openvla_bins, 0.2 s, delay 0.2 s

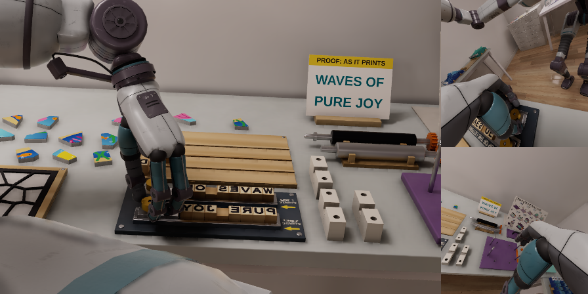R 375 -105 675, -5 89 45, 37 -40 84, 119, tips 21 -14 152, 30 130 154, 6 130 155. L -104 77 865, -6 89 45, -67 -37 64, 33, tips 21 -30 153, 34 -84 155, 8 -84 155. Camera 502, 5 -89 -45

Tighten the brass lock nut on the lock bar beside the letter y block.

128 128 128 128 128 128 255 128 128 128 128 128 128 128 128 128 128 128 128 130 80 104 68 128 128 128 128 128 128 128 128 128
